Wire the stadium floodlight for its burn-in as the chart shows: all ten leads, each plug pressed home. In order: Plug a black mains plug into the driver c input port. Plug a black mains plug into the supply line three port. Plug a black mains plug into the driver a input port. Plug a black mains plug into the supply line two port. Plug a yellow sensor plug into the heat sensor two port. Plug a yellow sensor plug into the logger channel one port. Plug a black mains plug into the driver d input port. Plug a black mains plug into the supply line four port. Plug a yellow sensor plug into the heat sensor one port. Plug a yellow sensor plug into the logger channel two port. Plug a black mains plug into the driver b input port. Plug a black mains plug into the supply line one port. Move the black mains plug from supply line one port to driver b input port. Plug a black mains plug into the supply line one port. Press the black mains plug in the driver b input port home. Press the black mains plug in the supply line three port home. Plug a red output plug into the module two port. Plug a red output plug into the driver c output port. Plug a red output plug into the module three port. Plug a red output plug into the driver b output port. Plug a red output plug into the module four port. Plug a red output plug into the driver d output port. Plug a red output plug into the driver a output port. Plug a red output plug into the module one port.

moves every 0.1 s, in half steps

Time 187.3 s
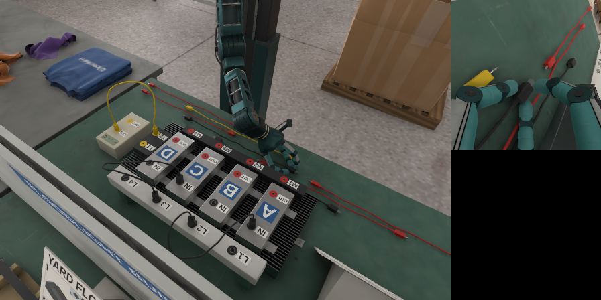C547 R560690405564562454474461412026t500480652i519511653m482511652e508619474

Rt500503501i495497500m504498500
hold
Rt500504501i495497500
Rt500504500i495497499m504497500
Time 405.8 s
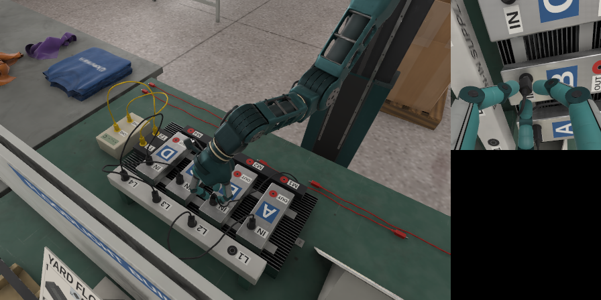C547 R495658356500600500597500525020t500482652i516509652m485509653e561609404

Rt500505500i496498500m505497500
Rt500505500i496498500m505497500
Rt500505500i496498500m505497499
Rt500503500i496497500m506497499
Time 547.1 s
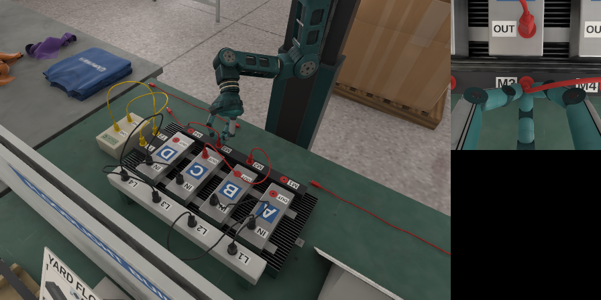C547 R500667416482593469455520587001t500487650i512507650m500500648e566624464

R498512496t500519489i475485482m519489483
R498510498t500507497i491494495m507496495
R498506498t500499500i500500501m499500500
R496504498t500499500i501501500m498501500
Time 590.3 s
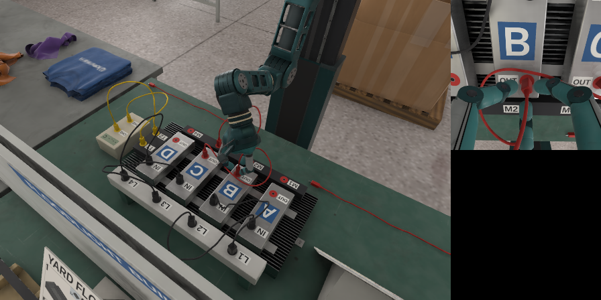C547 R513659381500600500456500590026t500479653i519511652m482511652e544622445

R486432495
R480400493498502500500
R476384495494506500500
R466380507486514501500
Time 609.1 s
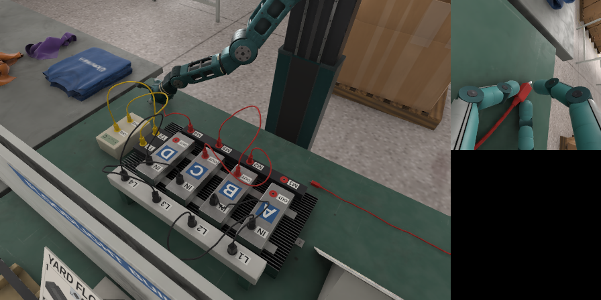C547 R432690507469560574568460561022t500481651i518510653m483510652e517614468

Rt500503501i495497500m503498501
hold
R502510504t500503501
Rt500504501i495497500
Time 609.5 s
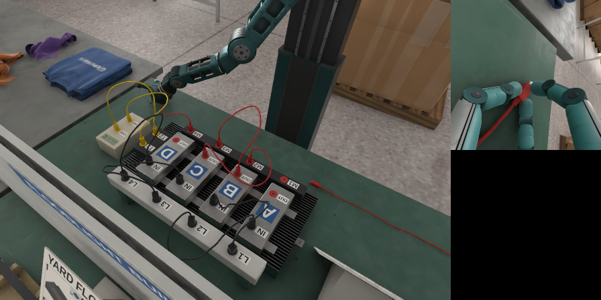C547 R431690507469560574568460561015t500485652i513508653m486508652e516613468

Rt500498501i495497500m499501501
Rt500498500i495497500m499501500
Ri495497500
Ri495497499
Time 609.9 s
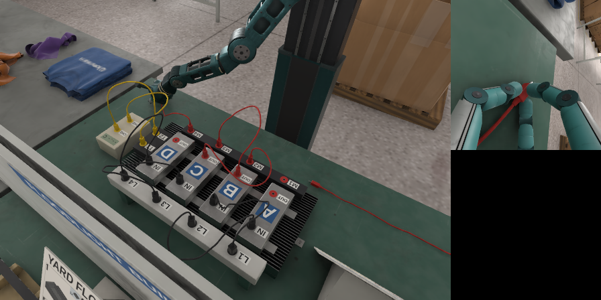C547 R431690507469560574568460561011t500485652i509505653m486508652e516613468

Rt500502500i497498498m502499500
Rt500505498i494497495m506496497
Rt500508497i492495494m510494495
hold
R504504500
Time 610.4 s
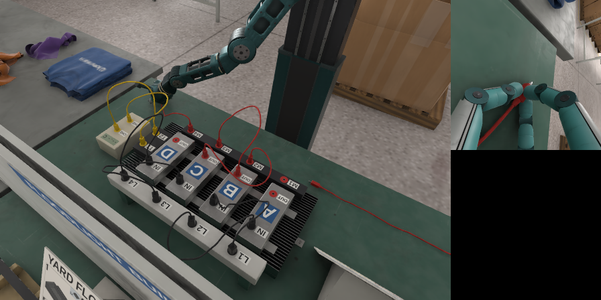C547 R431691507469560574568460561006t500486652i505503651m487508651e516613468

R504498496
R506488492
R509476484t500506497i496498498m508495496
R509468480t500505498i499500500m506496497
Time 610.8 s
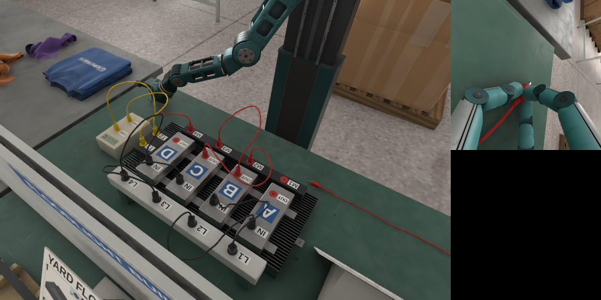C547 R433687505470561573568460561005t500486652i503502650m487508651e520616467

R509468480m506495497
R505476486m507495497
R500488494m507495497
Rt500506497i500500499m507495496
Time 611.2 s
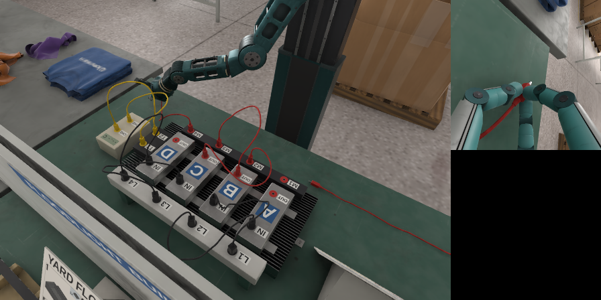C547 R434683503470561573568460561006t500486652i504502650m487508652e525618465

R500500500i500500499m506495496
Ri500500501m506495496
Ri500500501m506494496
Rt500509496i496497498m510492494
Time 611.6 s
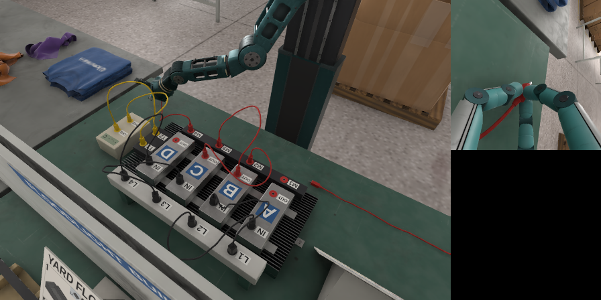C547 R434683503470561574568460561006t500486652i504502651m487508652e525618465

Rt500515491i487492491m519487487
Rt500521488i481489486m525484482
Ri483490487m524484482
Rm524484482
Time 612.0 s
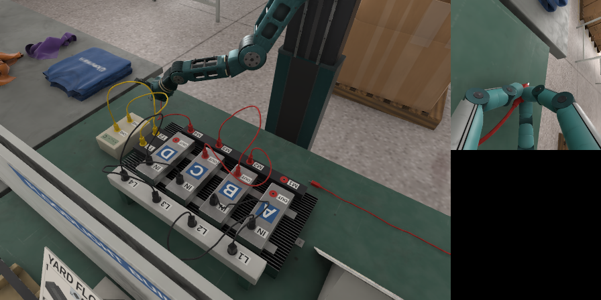C547 R434683503470561574568460561003t500487651i502501650m488507651e525618465

Rt500520488i485491489m524484482
Rm524484482
Ri486492489m524483482
Rt499520488m524483482
R502494502m524483481
R510482504498498500500t499520487m524483481
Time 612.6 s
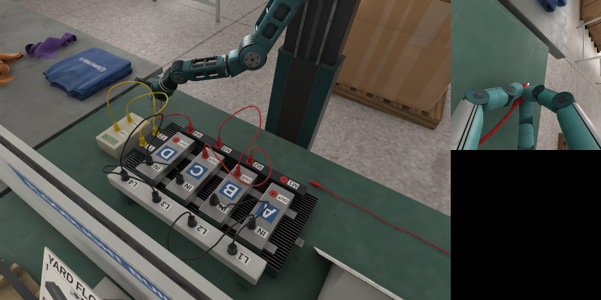C547 R434682503470561573568460561003t500487651i502501650m488507651e525618465

R520468507496496498500t499520487m524483481
R530452505496492498500t499520488i486492490m524482481
R534438499494488498500t499521487i486492489m525482480
R536430489494482498500t499523485i482490486m528480476
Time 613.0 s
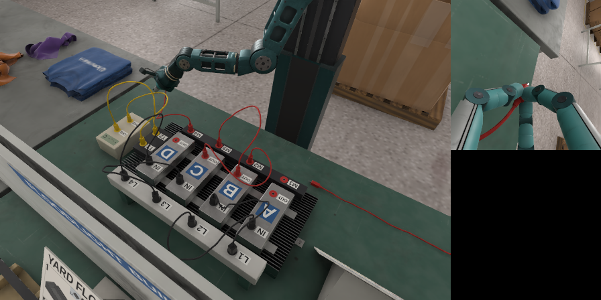C547 R439674503466564570564461566002t500488651i502501650m488507651e534621465

R539424480494476498500t499526482i479488482m531478472
R543418468494472496500t499528481i477487481m532477470
R548414458494468494500t499528481m532477470
R554412446494464492500t499527481i478488481m532477470
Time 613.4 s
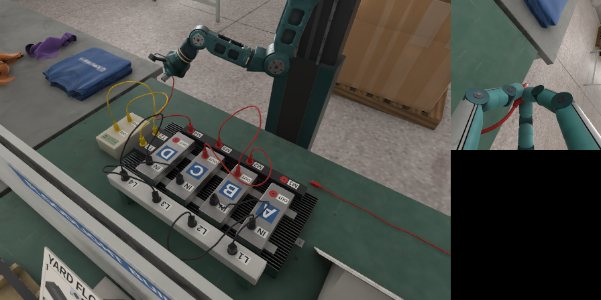C547 R449655495453568557545463581002t500488651i501501649m488507651e546624464

R561414434492462490500t499527480m532477469
R565420425488464490500t499528480m532477469
R563430414480466489500t499528481i479488482m532477469
R556442404470468491500t499527481m533477469
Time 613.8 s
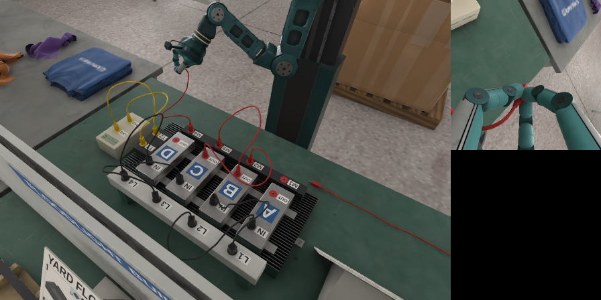C547 R462639479445576535520471593001t500488651i501501649m488507651e552624463

R548450398462472493500t499527481i480489483m533477469
R538456391456474492500t499528480m533477468
R531460385454476492500t499528480m533476468
R519466381454478488500t499528480m533476468
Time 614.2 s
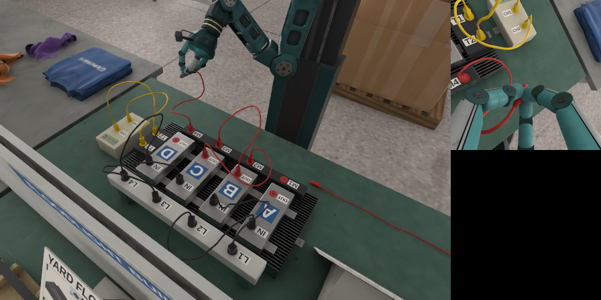C547 R470630455446584501501499600001t500488651i501501649m488507651e551624463

R509474378457478482500t499528480i481489484m533476468
R495490378461478472500t499528480m533476467
R483506383469480465500t499528480m533476467
R474522401480484461500t499528480i481490485m533476467
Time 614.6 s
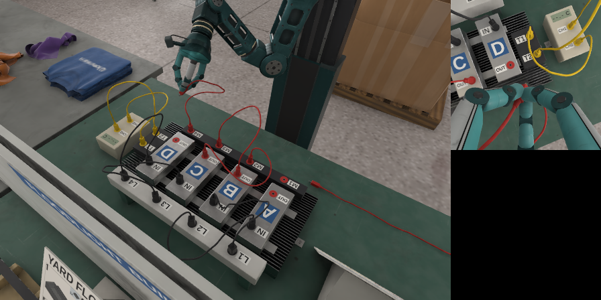C547 R470629430465590474489523597001t500488651i501501649m488507651e541623462

R469530425488488461500t499528480i481490485m533476467
R472532447493492468500t499528480i482490485m533476467
R477524467497496476500t499528480m533476467
R489512484498498488500t499528480i482490486m533476467
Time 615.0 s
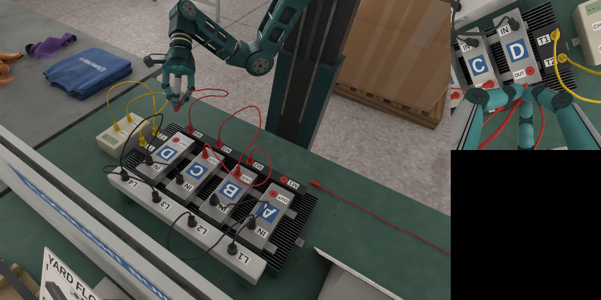C547 R466634421485594470490529595001t500488651i501501649m488507651e529619459

Rt498527481i483491487m532476468
R502500500498500500500t498522486i490495494m527478476
Rt498521487i493497496m525479478
Rt498521486i493497496m525479477
